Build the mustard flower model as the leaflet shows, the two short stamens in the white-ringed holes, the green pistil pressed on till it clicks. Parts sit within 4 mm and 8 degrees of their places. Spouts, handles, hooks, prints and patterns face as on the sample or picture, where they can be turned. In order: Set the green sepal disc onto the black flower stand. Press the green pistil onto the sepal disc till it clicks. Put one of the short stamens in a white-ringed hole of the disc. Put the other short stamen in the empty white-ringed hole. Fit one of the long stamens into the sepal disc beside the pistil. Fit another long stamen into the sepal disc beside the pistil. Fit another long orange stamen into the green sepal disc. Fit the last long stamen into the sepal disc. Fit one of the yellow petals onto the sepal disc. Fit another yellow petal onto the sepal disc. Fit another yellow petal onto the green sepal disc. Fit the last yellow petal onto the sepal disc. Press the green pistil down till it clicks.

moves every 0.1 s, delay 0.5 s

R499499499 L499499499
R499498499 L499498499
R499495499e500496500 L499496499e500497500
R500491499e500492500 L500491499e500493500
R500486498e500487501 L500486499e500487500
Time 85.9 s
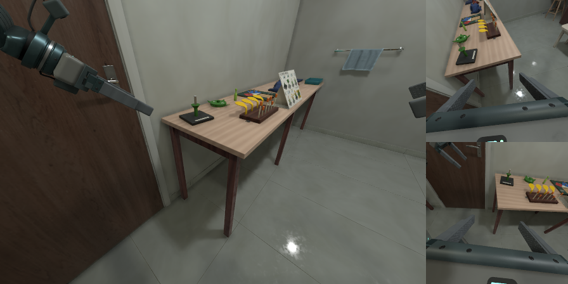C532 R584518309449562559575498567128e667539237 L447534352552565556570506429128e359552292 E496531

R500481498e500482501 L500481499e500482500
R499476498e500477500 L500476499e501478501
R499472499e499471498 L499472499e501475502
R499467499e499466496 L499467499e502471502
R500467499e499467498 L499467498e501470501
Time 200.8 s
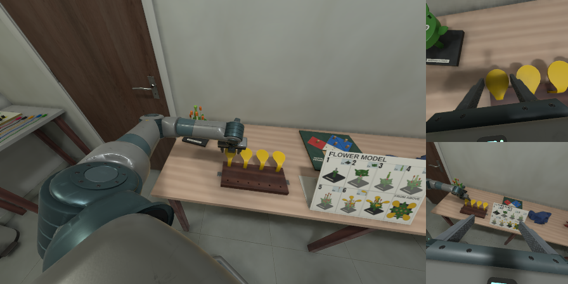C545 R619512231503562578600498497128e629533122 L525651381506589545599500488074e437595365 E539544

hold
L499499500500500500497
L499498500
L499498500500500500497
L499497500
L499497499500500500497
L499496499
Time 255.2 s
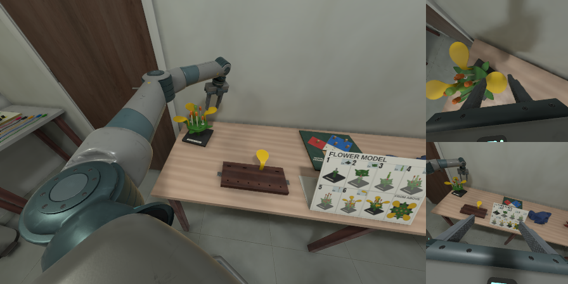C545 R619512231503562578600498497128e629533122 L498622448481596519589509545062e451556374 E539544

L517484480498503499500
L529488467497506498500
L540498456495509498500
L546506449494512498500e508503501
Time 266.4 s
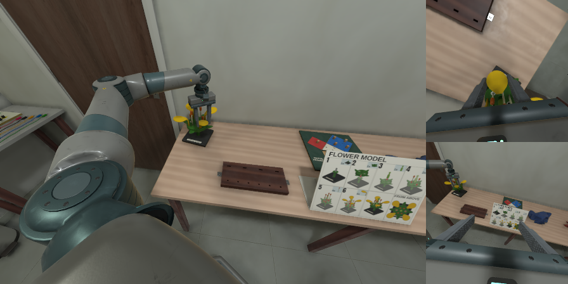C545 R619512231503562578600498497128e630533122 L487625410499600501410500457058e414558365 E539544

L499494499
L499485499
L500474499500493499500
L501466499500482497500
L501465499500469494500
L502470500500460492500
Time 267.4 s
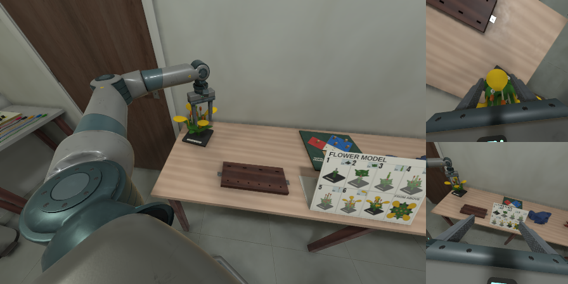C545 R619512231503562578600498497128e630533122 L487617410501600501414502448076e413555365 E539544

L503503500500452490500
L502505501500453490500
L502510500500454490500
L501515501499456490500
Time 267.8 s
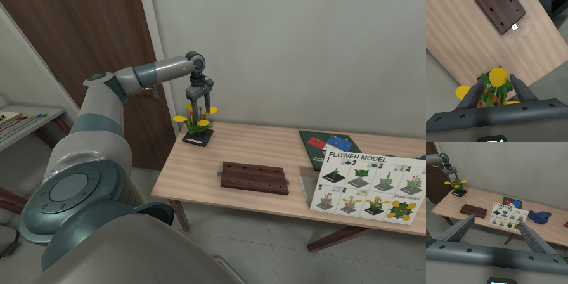C545 R619512231503562578600498497128e630533122 L488611410510599504449508415076e408555363 E539544

L500520500499463492500
L500523500499473494500
L499520500500483496500
L499513500
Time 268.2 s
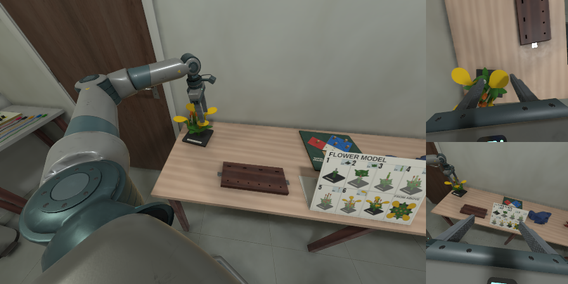C545 R619513231503562578600498497128e630533122 L489613410517598511499511401076e404556360 E539544

hold
hold
hold
L500499499500500500500
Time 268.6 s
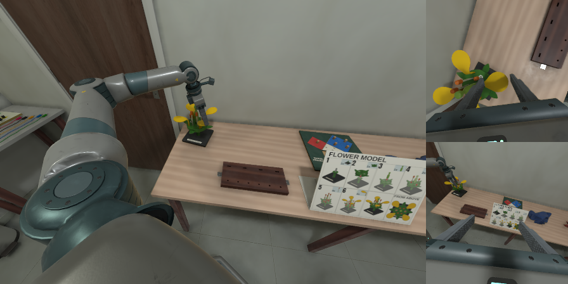C545 R619513231503562578600498497128e630533123 L489618411520597517535509407076e401558359 E539544

hold
hold
L500500499500500500492
L500502498
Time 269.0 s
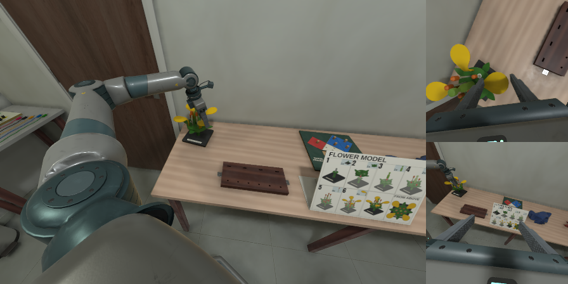C545 R619513231503562578600498497128e630533122 L489622411520596519542508410076e400559358 E539544

L500503499500499500492
L500505500500498500494
L500507501
L500509501500498500500
L500511500
L499512500
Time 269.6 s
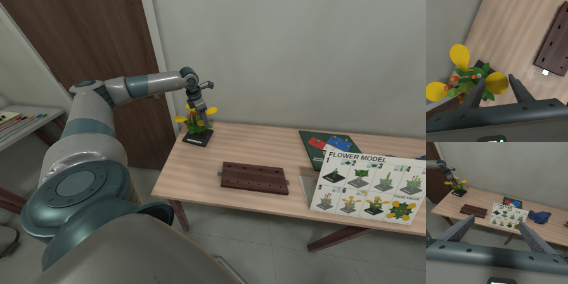C545 R619513231503562578600498497128e630533122 L489622411520596518542508410063e401559358 E539544

L499513500
L499512500
L499511500
hold
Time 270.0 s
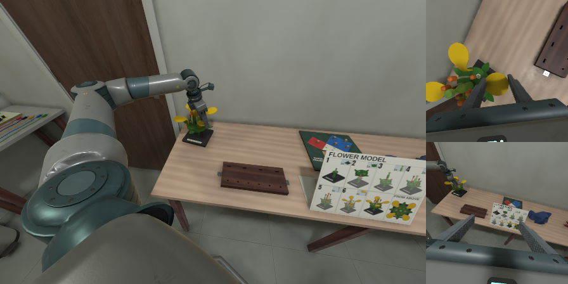C545 R619513231503562578600498497128e630533123 L490625411520596519544508411062e401560358 E539544

hold
L498506502
L497501502
L497496501e499495500
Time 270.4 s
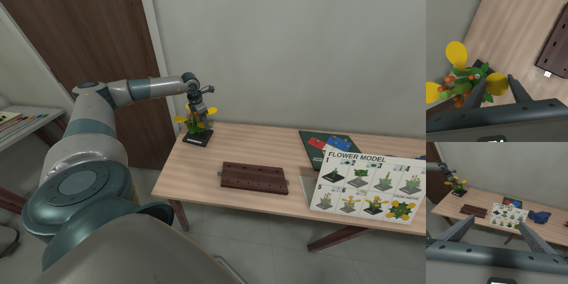C545 R619513231503562578600498497128e630533123 L490627412520596519545509411062e401560359 E539544

L497492500
L497488499
L497486497
L497485496
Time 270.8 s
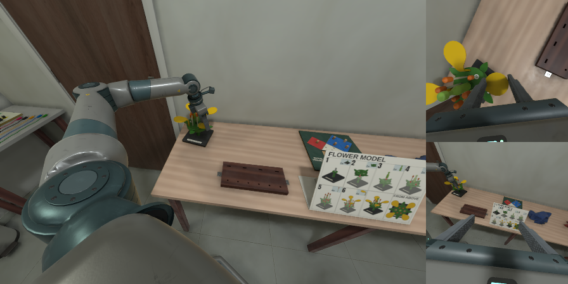C545 R619513231503562578600498497128e630533123 L490628411520596519545509411062e401561359 E539544

L498488496
hold
hold
hold
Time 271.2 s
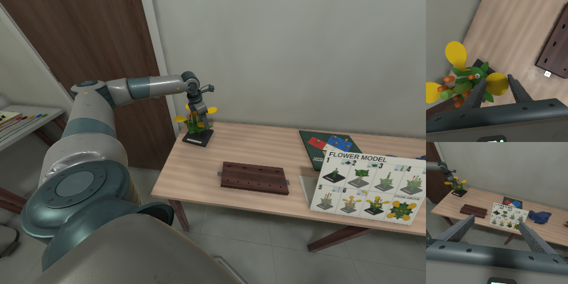C545 R619512231503562578600498497128e630533122 L489625411520596519545508411062e401559358 E539544

hold
hold
hold
L500499499500500500514
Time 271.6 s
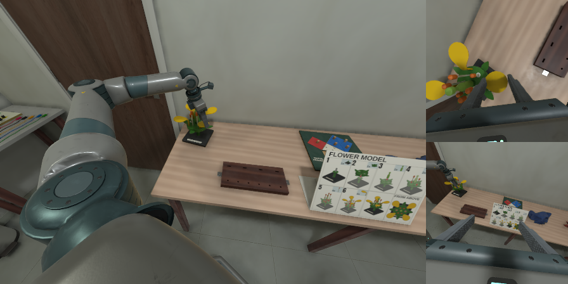C545 R619512231503562578600498497128e630533123 L489622410520596519545508411062e400558358 E539544

hold
hold
hold
L498496499
L497491498
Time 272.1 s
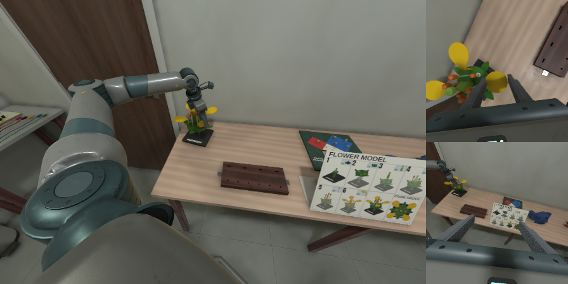C545 R619512231503562578600498497128e630533122 L489622410520596519545508411062e400558358 E539544

L496483497
L496475495
L496472495
L496474496
L497480498
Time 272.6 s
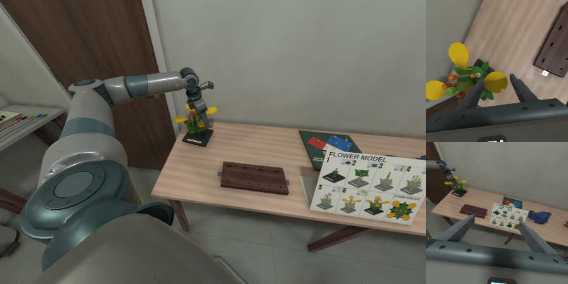C545 R619512231503562578600498497128e630533122 L489622410520596519545508411076e400558358 E539544

hold
hold
hold
hold
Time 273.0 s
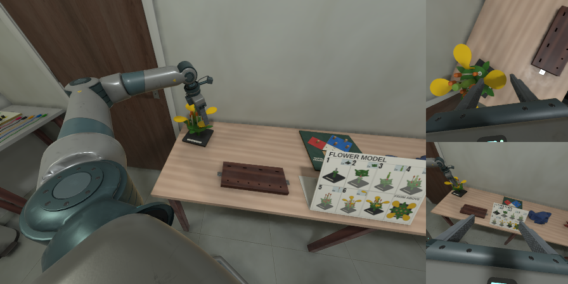C545 R619512231503562578600498497128e630533122 L488614409520596519545508411076e399556357 E539544

L497496505499500501460
L493493512497500503460
L488487523495500505460
L483483533493500508460
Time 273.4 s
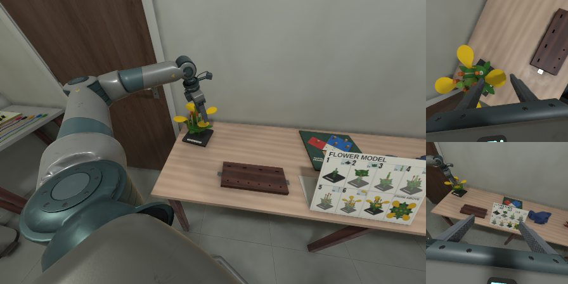C545 R619512231503562578600498497128e630533122 L487611409520596519545508411076e399556357 E539544

L479479541492499510466
L476477546491499511500
L476481547490499511500
L477488543491500510500e549487521
L483500531494500508500
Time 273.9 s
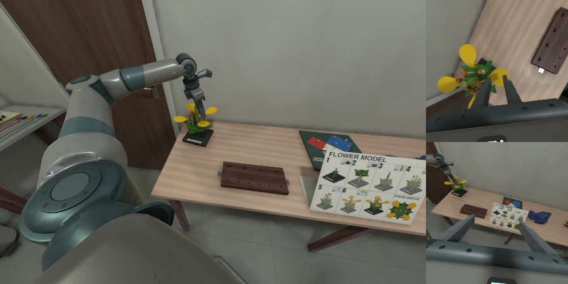C545 R619512231503562578600498497128e630533123 L486610412517597516544507411034e401555359 E539544

L489510518497500505500
L494511507
L497507502
hold
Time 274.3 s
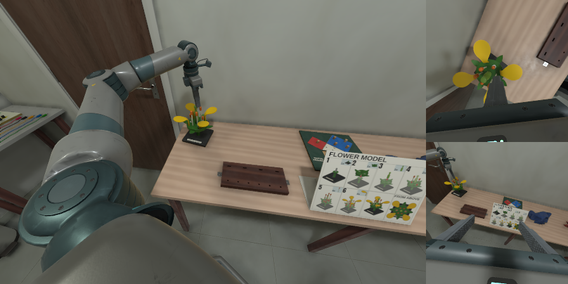C545 R619512231503562578600498497128e630533122 L478603428506600505544502410000e417552366 E539544

hold
hold
hold
hold
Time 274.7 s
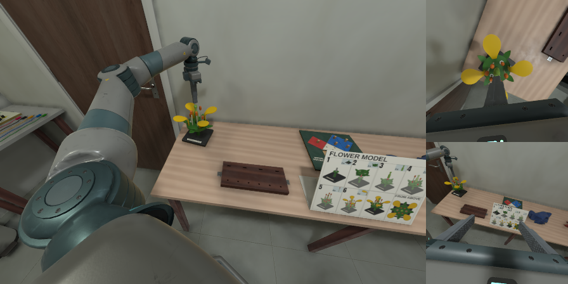C545 R619512231503562578600498497128e629532122 L475605434500600500544500410000e421551368 E539544

hold
L499503499
L499508499500499500500
L499511499
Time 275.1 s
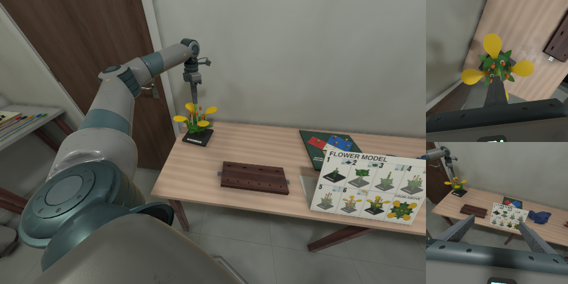C545 R619512231503562578600498497128e629532122 L475605434500600500544500410000e422551368 E539544

L499511500
L499510500
L499510499
L499512499
L499515499499500501500
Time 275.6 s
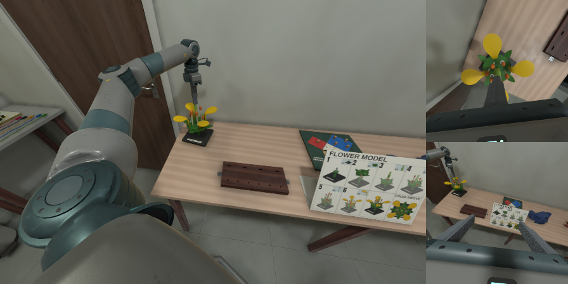C545 R619512231503562578600498497128e629532122 L475606434500600500544500410000e422551368 E539544

hold
L499516499
hold
hold
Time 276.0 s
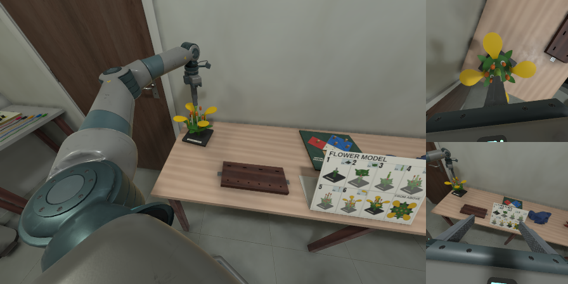C545 R619512231503562578600498497128e629532123 L474608435500600501545500411000e421552369 E539544

L499511500
L499506500499501500500
L499501500
L500496500
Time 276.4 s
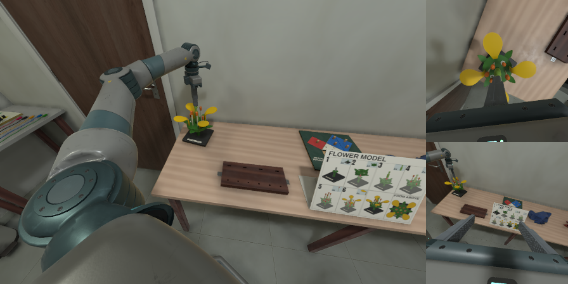C545 R619512231503562578600498497128e630532124 L475609436500600501545501411000e422552370 E539544

L500495500
hold
hold
hold
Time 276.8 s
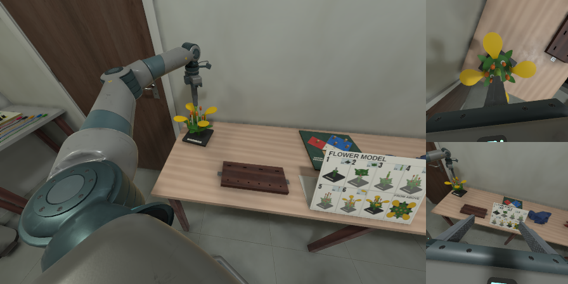C545 R619512231503562578600498497128e630532123 L475608435499600501545501411000e422552370 E539544

hold
L499499499
hold
hold
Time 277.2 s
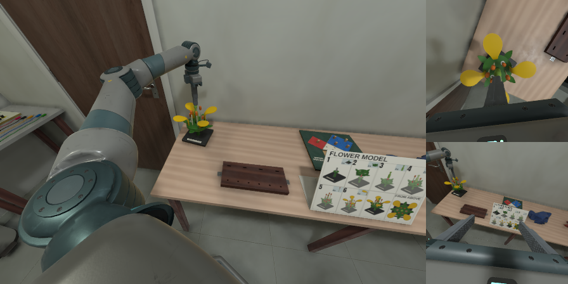C545 R619512231503562578600498497128e629532122 L475607435500600500544500410000e422552368 E539544

hold
hold
hold
L500491499500500500520
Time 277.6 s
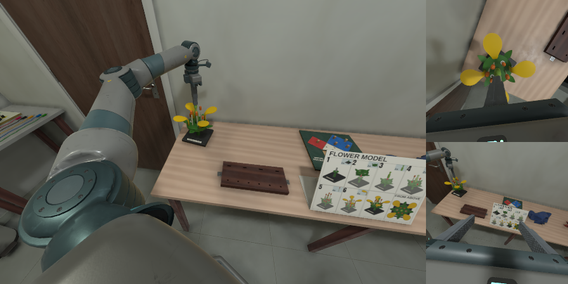C545 R619512231503562578600498497128e629532122 L475607435500600500544500410000e422552368 E539544

L500482499
L500467499
L499456499
L499447499
L499444498
L500451498
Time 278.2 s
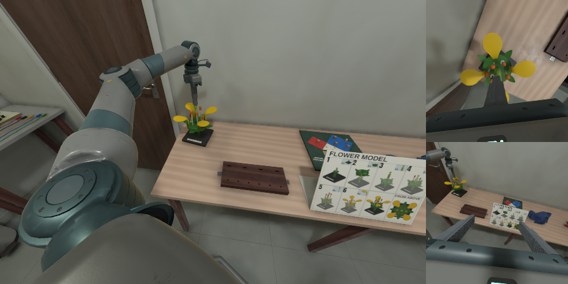C545 R619512231503562578600498497128e629532122 L475606435500600500544500410020e422551369 E539544

L500461499
L499476499
hold
hold
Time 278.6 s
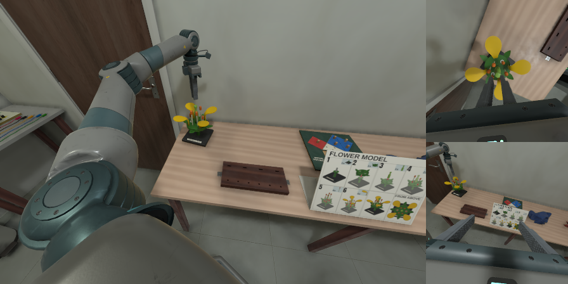C545 R619512231503562578600498497128e629532122 L475595435500600500544500410020e424547369 E539544

hold
hold
hold
hold
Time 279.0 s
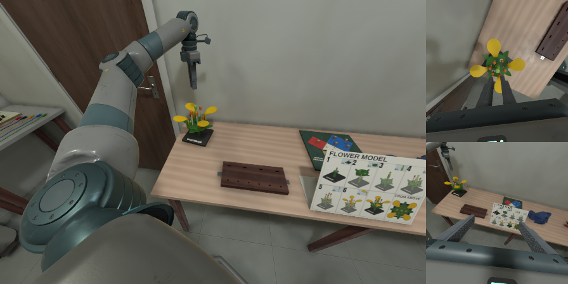C545 R619512231503562578600498497128e629532122 L475581435500600500544500410020e427541369 E539544

hold
hold
hold
hold
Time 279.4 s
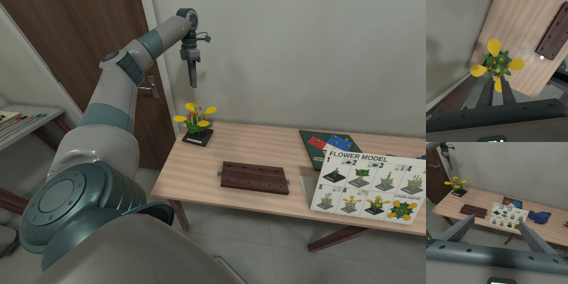C545 R619512231503562578600498497128e629532122 L474581435500600500544500410020e427541369 E539544

hold
hold
hold
hold
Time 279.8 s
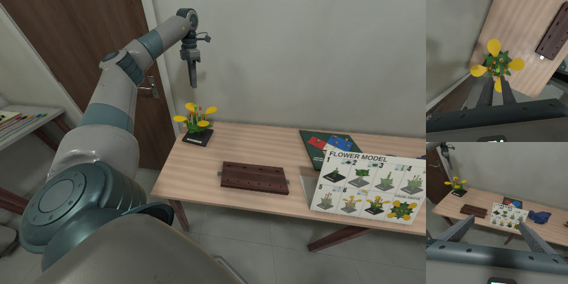C545 R619512231503562578600498497128e629532122 L474581435500600500544500410020e427541369 E539544

hold
hold
hold
hold
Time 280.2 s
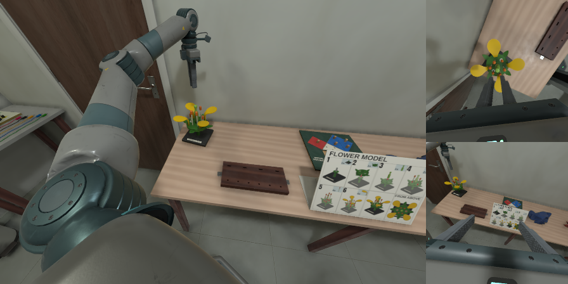C545 R619512231503562578600498497128e629532122 L475581435500600500544500410020e427541369 E539544

done
